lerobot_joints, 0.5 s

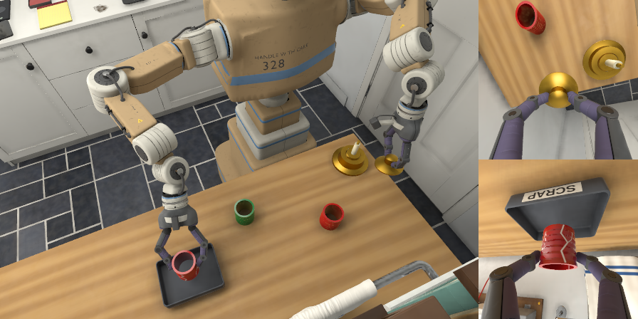R joints 122 70 -122 98 -49 -23 39, 545 -533 103, 67 -22 -71, 31 95 0, 50, tips 0 -33 145, 0 33 146. L joints 127 -10 -128 53 -63 43 138, 538 69 164, 19 -7 -98, -92 33 -20, 24, tips 0 21 145, 0 -20 145. Torso joints 349. Base. Camera 811 -465 860, -53 19 -82, 41 91 -5
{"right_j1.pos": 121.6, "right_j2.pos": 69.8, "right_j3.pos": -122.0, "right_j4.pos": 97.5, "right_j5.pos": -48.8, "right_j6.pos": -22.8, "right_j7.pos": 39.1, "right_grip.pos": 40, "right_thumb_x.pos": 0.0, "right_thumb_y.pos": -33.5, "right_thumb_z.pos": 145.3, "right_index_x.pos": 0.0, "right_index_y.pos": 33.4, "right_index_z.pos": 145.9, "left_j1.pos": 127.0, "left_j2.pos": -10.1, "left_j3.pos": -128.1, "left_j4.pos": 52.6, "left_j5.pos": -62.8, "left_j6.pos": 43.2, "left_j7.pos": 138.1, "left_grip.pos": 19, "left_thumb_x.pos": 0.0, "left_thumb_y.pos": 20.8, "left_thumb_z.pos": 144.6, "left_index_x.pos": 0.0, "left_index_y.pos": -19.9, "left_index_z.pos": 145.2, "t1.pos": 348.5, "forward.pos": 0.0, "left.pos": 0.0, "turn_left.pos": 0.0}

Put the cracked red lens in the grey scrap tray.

{"right_j1.pos": 121.0, "right_j2.pos": 69.9, "right_j3.pos": -121.9, "right_j4.pos": 96.9, "right_j5.pos": -48.0, "right_j6.pos": -23.1, "right_j7.pos": 39.4, "right_grip.pos": 28, "right_thumb_x.pos": 0.0, "right_thumb_y.pos": -7.5, "right_thumb_z.pos": 137.3, "right_index_x.pos": 0.0, "right_index_y.pos": -3.6, "right_index_z.pos": 132.9, "left_j1.pos": 127.1, "left_j2.pos": -10.1, "left_j3.pos": -128.1, "left_j4.pos": 52.6, "left_j5.pos": -62.8, "left_j6.pos": 43.3, "left_j7.pos": 138.1, "left_grip.pos": 7, "left_thumb_x.pos": 0.0, "left_thumb_y.pos": -9.5, "left_thumb_z.pos": 128.9, "left_index_x.pos": 0.0, "left_index_y.pos": 24.0, "left_index_z.pos": 118.4, "t1.pos": 348.6, "forward.pos": 0.1, "left.pos": -0.1, "turn_left.pos": 0.0}
